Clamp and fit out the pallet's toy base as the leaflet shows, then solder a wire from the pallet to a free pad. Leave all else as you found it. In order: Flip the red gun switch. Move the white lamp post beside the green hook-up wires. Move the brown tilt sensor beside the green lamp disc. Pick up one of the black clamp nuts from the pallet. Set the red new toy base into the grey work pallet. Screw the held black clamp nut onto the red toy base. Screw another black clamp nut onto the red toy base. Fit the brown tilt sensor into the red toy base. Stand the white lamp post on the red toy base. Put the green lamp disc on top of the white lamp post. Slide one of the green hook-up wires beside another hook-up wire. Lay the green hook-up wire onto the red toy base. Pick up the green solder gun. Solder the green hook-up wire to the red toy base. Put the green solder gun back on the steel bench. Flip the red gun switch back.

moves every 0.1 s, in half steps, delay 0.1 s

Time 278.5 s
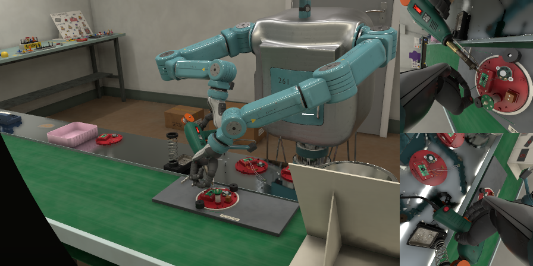C522 R494628560440575528539558428040t516519624i521574625m504575625e466579617 L489647507475587457564481426000t518459606i520449608m506455564e581574508

hold
hold
hold
hold
hold
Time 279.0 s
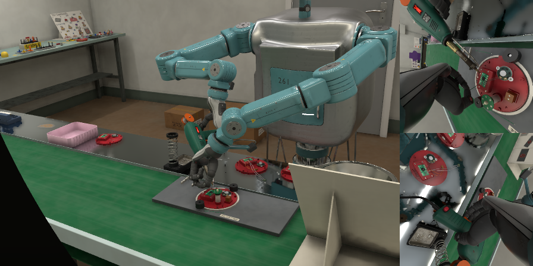C522 R494628560440575528539558428040t516519624i521574625m504575625e466579617 L489647507475587457564481426000t518459606i520449608m506455564e581574508

hold
hold
R503500497
R507502492 L500502500500498503500
R508504491 L499504502500496503500
R508504491 L498504499500496503500
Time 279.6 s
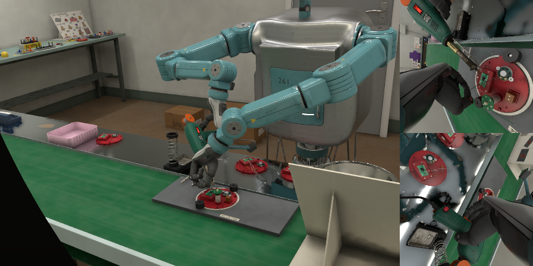C522 R495628559440575528539558428040t516519624i521574625m504575625e467579616 L489647507475587457565482426000t518459606i520449608m506455564e581574508

R505506491 L497504500500496503500
R505506491 L500506500500496503500
R500506494 L502506501
R496506499 L500506500
R494506500
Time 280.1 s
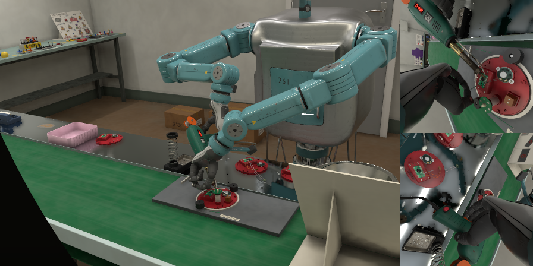C522 R496630557440575528539558429040t516519624i521574625m504575625e468580614 L489648507475586456568483428000t518459606i520449608m506455564e581575508

R496504502
R499502502
hold
hold
hold
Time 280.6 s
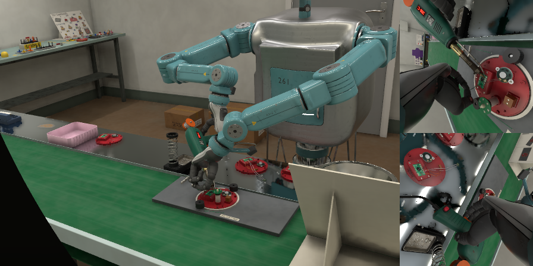C522 R495631557440575528539558428040t516519624i521574625m504575625e467581614 L489649507475586456568483428000t518459606i520449608m506455564e581575508

hold
hold
hold
hold
hold
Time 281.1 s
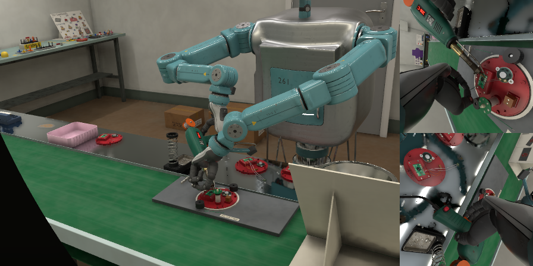C522 R495631557440575528539558428040t516519624i521574625m504575625e467581614 L489649507475586456568483428000t518459606i520449608m506455564e581575508

hold
hold
hold
R500500500 L502498501
L502496504
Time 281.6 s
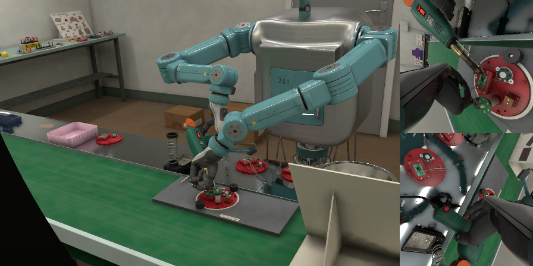C522 R495631557440575528539558428040t516519624i521574625m504575625e467581614 L489649507475586456568483428000t518459606i520449608m506455564e581575508

L500498503
L499502502
L500504500
hold
hold
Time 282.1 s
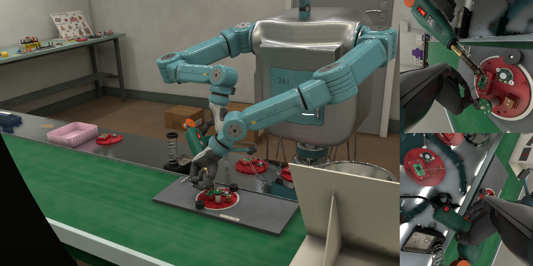C522 R495632557440575528539558428040t516519624i521574625m504575625e467581615 L489649507475586456568483428000t518459606i520449608m506455564e581575508

hold
hold
R498500499 L499500502
R500500497
Rt501523494i500485497m500493499
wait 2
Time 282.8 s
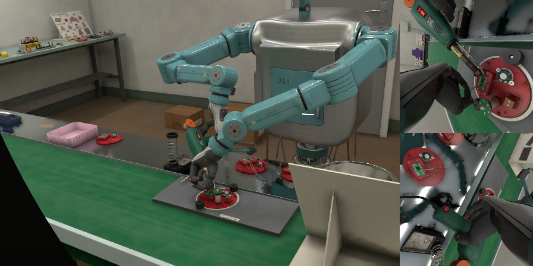C522 R495632557440575528539558428040t516520624i521574625m504575625e467581614 L488649507475586456568483428000t518459606i520449608m506455564e581575508

hold
hold
R500498500502500501500
hold
hold
R500500500
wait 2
L500500503
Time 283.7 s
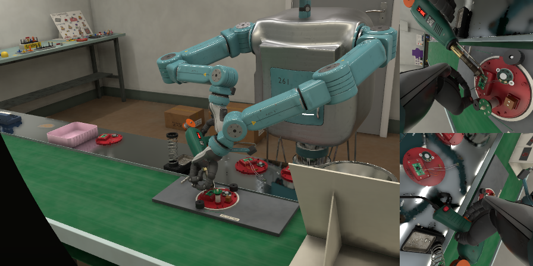C522 R495632557439575528539558428040t516520624i521574625m504576625e468581614 L488649508475586456568483428000t518459606i520449608m506455564e581575508

R500498503 L499500504
hold
hold
hold
hold
R500500500
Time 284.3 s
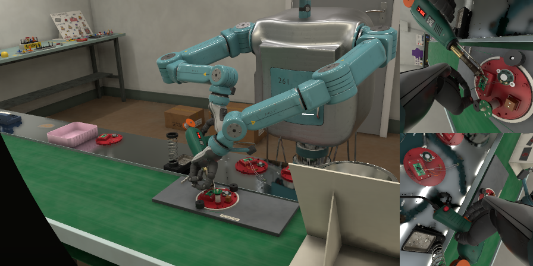C522 R495632557440575528539558428040t516520624i521575625m504576625e467581615 L488649508475586456568483428000t518459606i520449608m506455564e581575508

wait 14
Ri499484497m500492498
hold
hold
hold
hold
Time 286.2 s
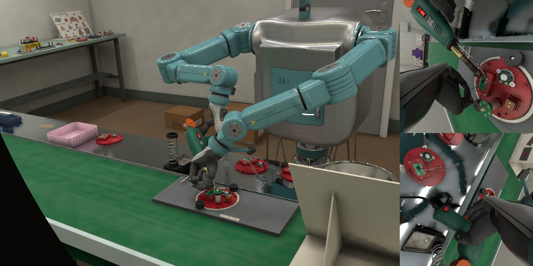C522 R495632557440575528539558428040t516520624i521575625m504576625e467581615 L488649508475586456568483428000t518459606i520449608m506455564e581575508

R500494500
R497490500
R496486505
R496482507
R497480513
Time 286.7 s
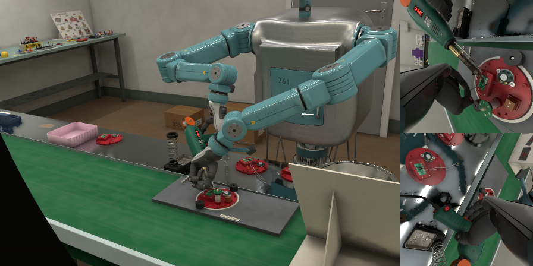C522 R494630558439575528539558429040t516520624i521575626m505576625e467580615 L488649508475586456568483428000t518459606i520449608m506455564e581575508

R498480517
R498482517
R499484513
R499490507
hold
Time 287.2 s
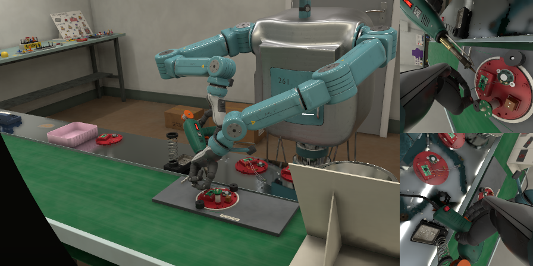C522 R494625562439575528539558429040t516520624i521575626m505576626e466578618 L488649508475586456568483428000t518459606i520449608m506455564e581575508

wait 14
Rt501521495m500491497
hold
hold
L500498500
L500496500
L501498498
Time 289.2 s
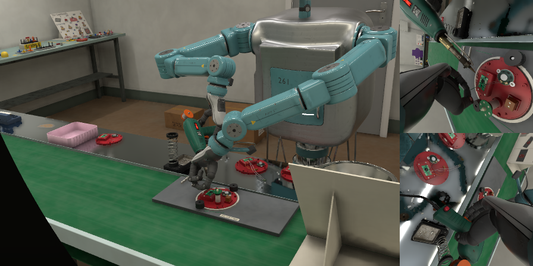C522 R494625562439574528539558429040t515520624i521575626m505576625e465578618 L488649508475586456568483428000t518459606i520449608m506455564e581575508

L503500497
L503500497
hold
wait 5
L499500502
L497502503
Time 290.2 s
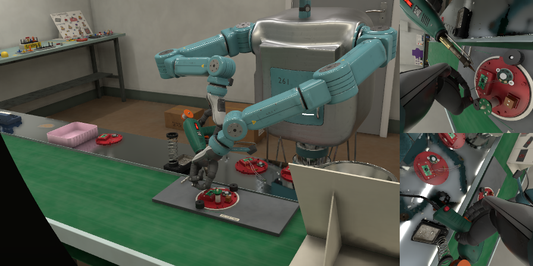C522 R494625562439574528539558429040t515520624i521575626m505576625e465578618 L489648508475586456568483428000t518459606i520449608m506455564e581575508

L497504503
L497504503
hold
hold
hold
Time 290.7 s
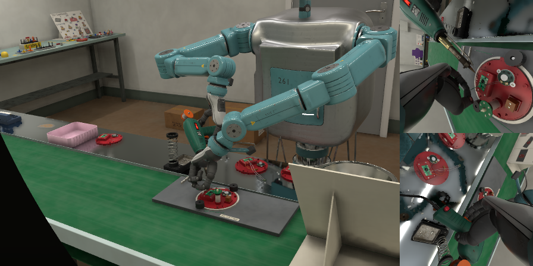C522 R494625562439574528539558429040t515520624i521575626m505576625e465578618 L488649508475586456568483428000t518459606i520449608m506455564e581575508

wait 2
R503502497 L503500500
R504504493
R505506491
R506506490
R506506490
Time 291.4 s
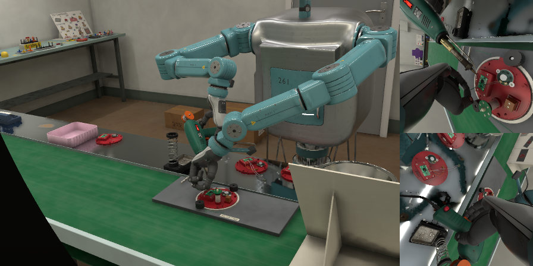C522 R494626561439574528539558429040t515520624i521575626m505576625e466579617 L488649508475586456568483428000t518459606i520449608m506455564e581575508

R505506491
R505506491
R505506491
R504508490
R502508491
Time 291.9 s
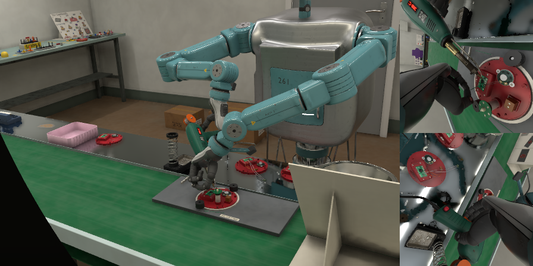C522 R496628558439574528539558429040t515520624i521575626m505576625e467580614 L488649508475586456568483428000t518459606i520449608m506455564e581575508

R500508494
R496506499t502521494m499491497
R494506500
R496506502
hold
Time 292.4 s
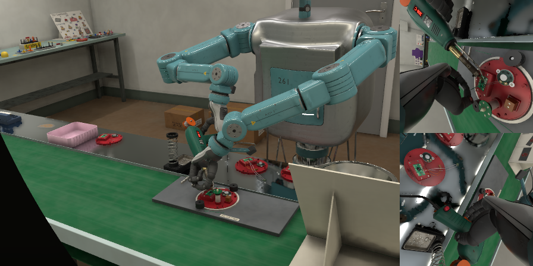C522 R495631557439574528539558429040t516520624i521574625m504575625e468581614 L488649508475586456568483428000t518459606i520449608m506455564e581575508

hold
hold
hold
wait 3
R503498500 L499498502
R506498500 L497496503
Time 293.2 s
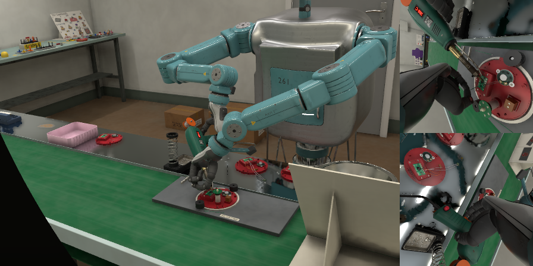C522 R495631557439575528539558429040t516520624i521574625m504575625e467581614 L488649508475586456568483428000t518459606i520449608m506455564e581575508

R508498499 L496498502
R507500501 L499502502
L500504500
hold
R501498498
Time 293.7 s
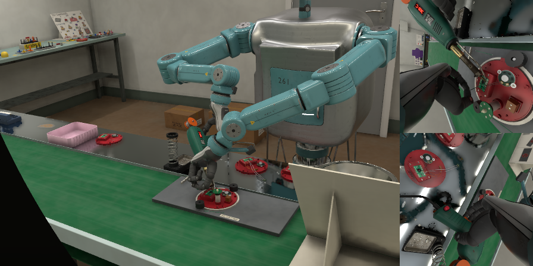C522 R496631558439574528539558429040t516520624i521574625m504575625e468581614 L488649508475586456568483428000t518459606i520449608m506455564e580575509

Rt500522495
hold
hold
hold
hold
hold
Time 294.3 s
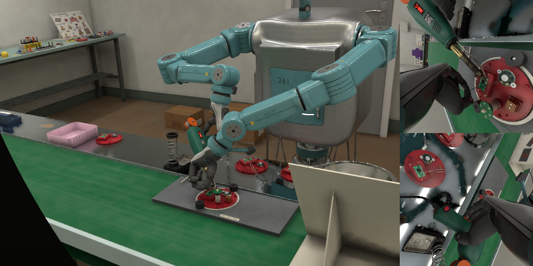C522 R496631557439575528539558429040t515519624i521574625m504575625e468581613 L488649508475586456568483428000t518459606i520449608m506455564e580575509

hold
hold
hold
hold
hold
hold
hold
hold
hold
R500500500
R497500500
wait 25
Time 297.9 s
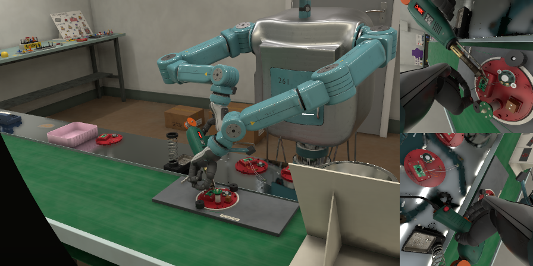C522 R496631557439575528539558429040t515519624i521574625m504575625e468581614 L488649508475586456568483428000t518459606i520449608m506455564e580575509

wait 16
R500498500
R499494502
R496490502
R496486505
R496482507
R498480511
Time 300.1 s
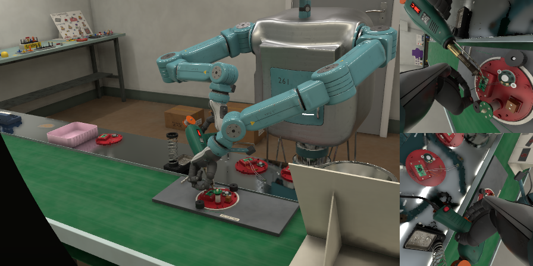C522 R495629558439575528539558429040t515519624i521574625m504575625e467581614 L488649508475586456568483428000t518459606i520449608m506455564e580575509

R498480517e491484511
R498482517
R498484514
L500500500
hold
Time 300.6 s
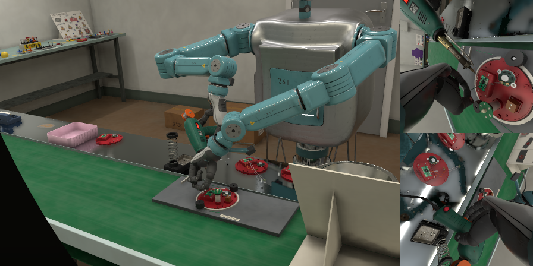C522 R494625562439575528539558429040t515519624i521574625m504575625e465578617 L488649508475586456568483428000t518459606i520449608m506455564e580575508

hold
R500498500
hold
hold
hold
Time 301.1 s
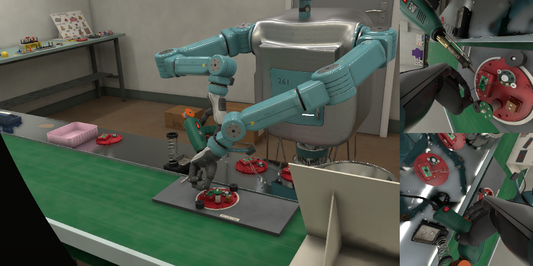C522 R494625562439574528539558429040t515519624i521574625m504575625e465577617 L488649508475586456568483428000t518459606i520449608m506455564e580576508

hold
hold
hold
hold
hold
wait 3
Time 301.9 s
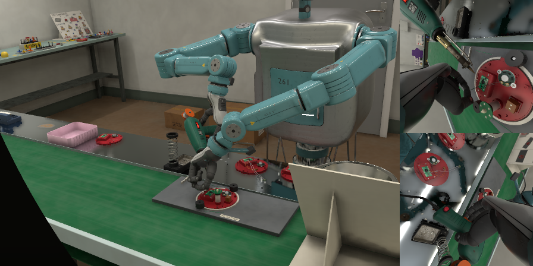C522 R494625562439574528539558429040t515519624i521574625m504575625e465577617 L488649508475586456568483428000t518459606i520449608m506455564e580576508

hold
hold
hold
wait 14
L500498500
Rt500521496i500484496m501492498
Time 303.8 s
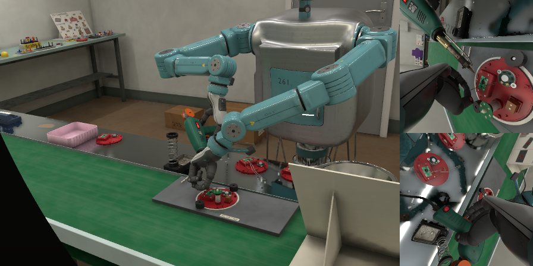C522 R494625562439574528539558429040t515519624i521574625m504575625e465577617 L488649508475586456568483428000t518459606i520449608m506455564e580576508

L501498498
L504498498
L503498497
Rt502522495 L503498497
hold
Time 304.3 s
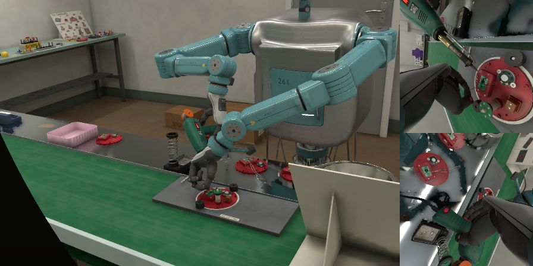C522 R494625562439574528539558429040t514519624i521573625m505575625e465577617 L488649508474586456568483428000t518459607i520449608m506455564e581575508

hold
hold
Rt503522495
hold
hold
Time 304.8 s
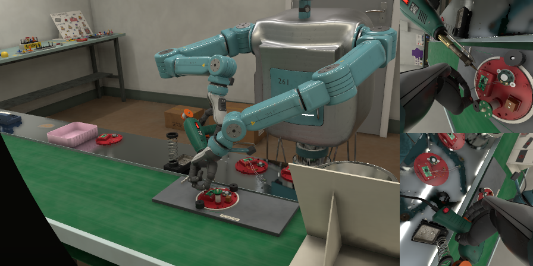C522 R494625562439574528539558429040t514519624i521573625m505575625e465577617 L488649508475586456568483428000t518459607i520449609m506455564e581575508

hold
L503498497
L504496495
hold
Rt503523495m499492498 L503498497
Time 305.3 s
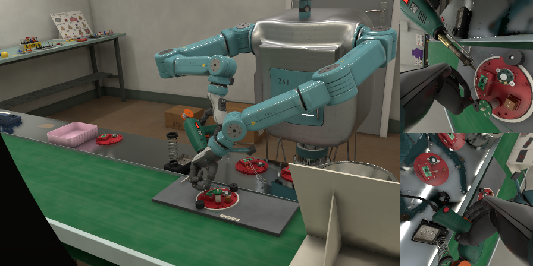C522 R494625562439574528539558429040t515519624i521573625m505575625e465577617 L488649508475586456568483428000t518459607i519448609m506455564e581575508

Lt500497498
hold
hold
hold
R488488516 L501494498
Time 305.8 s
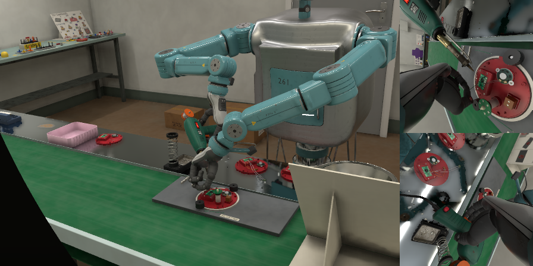C522 R494625562439574528539558429040t516519624i521574625m504575625e465577617 L489649508475586456568483428000t518459606i519448609m506455564e581575508

R474478533 L503490497e500488497
R456474541 L501488496e500486497
R443476538 L501486496
R441480531
R445484523
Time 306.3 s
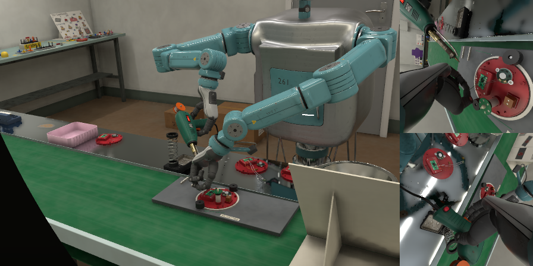C522 R485620570440575528539558429040t516519624i521574625m504575625e462574629 L489648507475586456568483428000t517458606i519447610m506455564e581574507

R457488516
R469492510
R486494507
hold
R500498500
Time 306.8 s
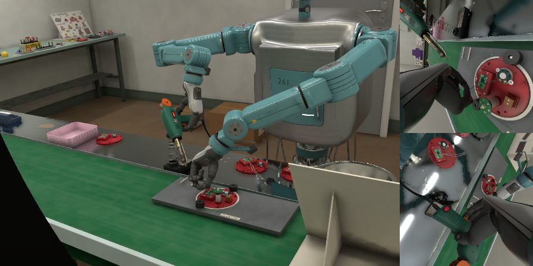C522 R475618574440575528539558429040t516519624i521574625m504575625e461572639 L489648507475586456568483428000t517458606i519447610m506455564e581573507

hold
hold
hold
hold
hold
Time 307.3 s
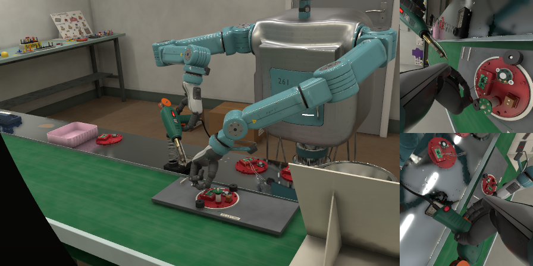C522 R475618573439575528539558429040t516519624i521574625m504575625e461572639 L489648507475586456568483428000t517458606i519447610m506455564e581573507

hold
hold
hold
R503498500
hold
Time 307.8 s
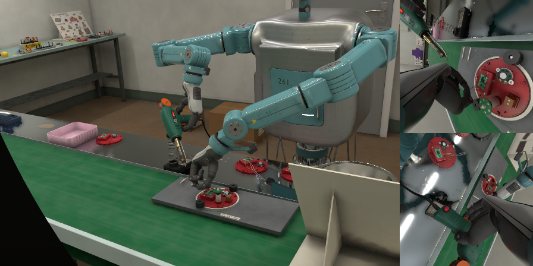C522 R475618573439575528539558429040t516519624i521574625m504575625e461572639 L489648507475586456568483428000t517458606i519447610m506455564e581573507

hold
R502496501
hold
hold
hold
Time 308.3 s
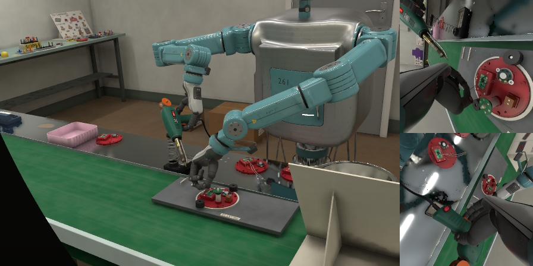C522 R475618573439575528539558429040t516519624i521574625m504575625e461572638 L489648507475586456568483428000t517458606i519447610m506455564e581573507

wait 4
L500496503
L499498504
L499500504
L499500504
L499500504
L500500506
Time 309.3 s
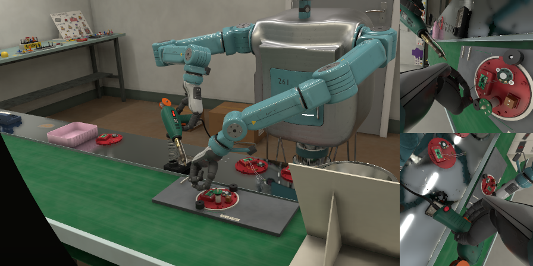C522 R475618573439575528539558429040t516519624i521574625m504575625e461572639 L488649507475586456568483428000t517458606i519448610m506455564e581574508

L500500506
L500502506
hold
hold
hold
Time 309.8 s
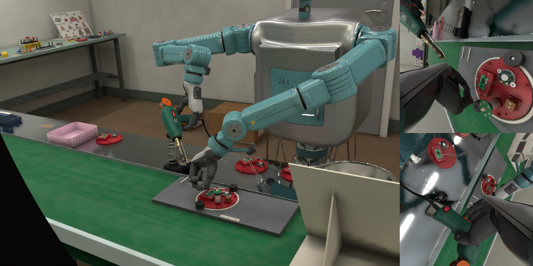C522 R475617574439575528539558429040t516519624i521574625m504575625e461572639 L488649508474586456568484428000t517459606i519448609m506455564e581574508

hold
Rt501523495
hold
hold
hold
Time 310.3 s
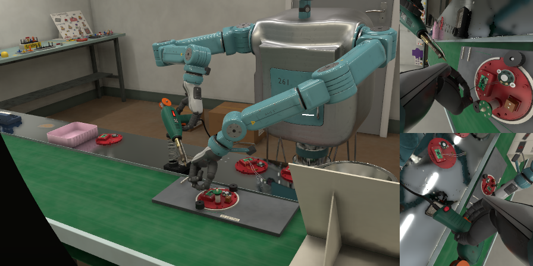C522 R475618574439575528539558429040t516519625i521574625m504575625e461572639 L488649508475586456568483428000t517459606i519448609m506455564e580575508

hold
hold
L503500500
hold
hold
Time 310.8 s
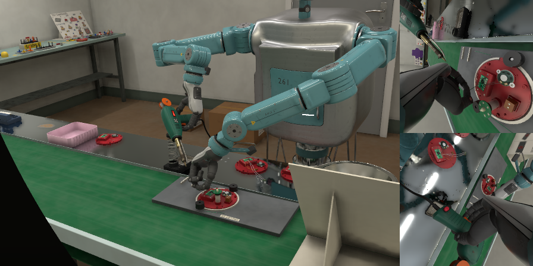C522 R475618574439575528539558429040t516519625i521574625m504575625e461572639 L488649508475586456568483428000t517459606i519448609m506455564e581574508

L500498500
hold
hold
L497500500
hold
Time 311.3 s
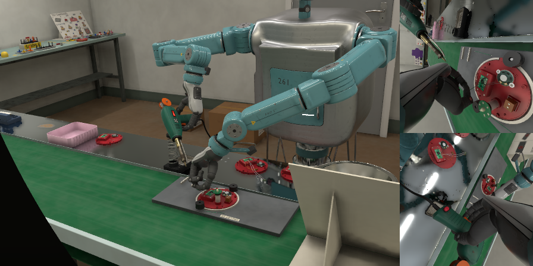C522 R475617574439575528539558429040t516519625i521574625m504575625e461572639 L488649508475586456568483428000t517459606i519448609m506455564e581574508

L497500500
hold
hold
hold
hold
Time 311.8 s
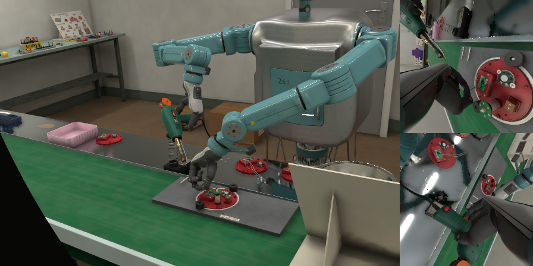C522 R475617574439574528539558429040t516519625i521574625m504575625e461572639 L488649508475586456568483428000t517459606i519448609m506455564e580575508

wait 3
Lt501498499i501503497m500500501
Rt500522495 Lt501501500i500499498m500501504
Lt500504501i499495499m500502508
Lt500506501i499494499m500501508
Li499495500m500500506
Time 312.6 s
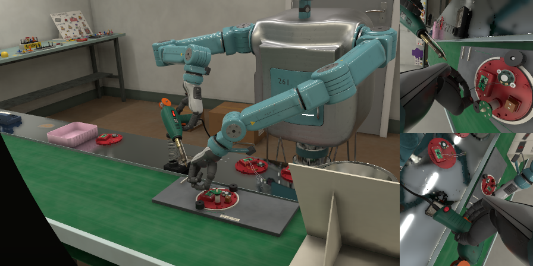C522 R475617574439575528539558429040t515519624i521574625m504575625e461572639 L488649508475586456568483428000t518461606i519445608m506457570e580575508

Lm500500502
Lm500500501
hold
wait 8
R493482523 L502490504
R482462548498500499500 L505480507
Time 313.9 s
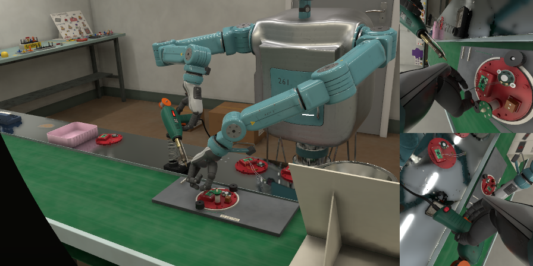C522 R475617574439575528539558429040t515519624i521574625m504575625e461572639 L488649508475586456568483428000t518465606i519442608m506457574e580575508

R471442560498494493500 L508466509502498501500
R464436562498488485500 L512460508503494503500
R452456573497482476500 L523466499508486509500
R439480585497478470500 L535474488514476515500
R435492592495474466500t502523495i500485497 L546478481518466519500e568494456
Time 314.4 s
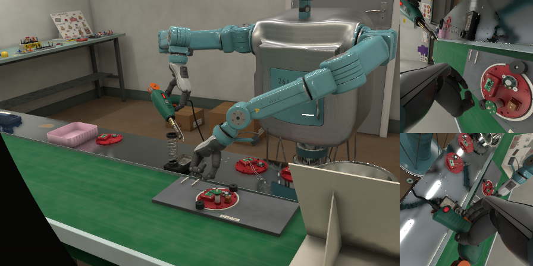C522 R465605591448583520554550432040t515519624i521574625m504575625e464565661 L492641509473587457574490433000t518465606i519442608m506457574e584567504

R435494592495474466500 L551478478521460524500
R434496591495474466500 L557478475523456528500
R434498591496474465500 L559478472525454530500
R434498591495474466500 L559476469526452531500
R435498589496472468500 L562474469526450531500
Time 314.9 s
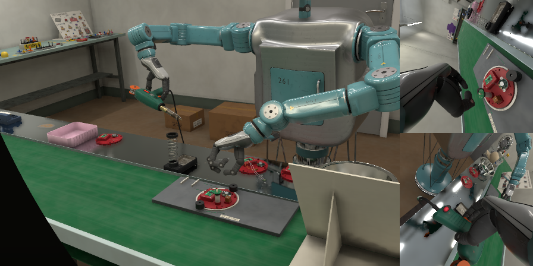C522 R449605615475597506581524447040t515519624i521574625m504575625e474561682 L506635503468588464592520466000t518465606i519442608m506457574e608576493

R435504589496472468500 L563474468525450530500
R440518580498476469500 L563476468525450530500
R460552555500482479500 L562478469525450530500
R481586528501490490500 L560478471525450530500e568546523
R494604510 L556480472522456527500
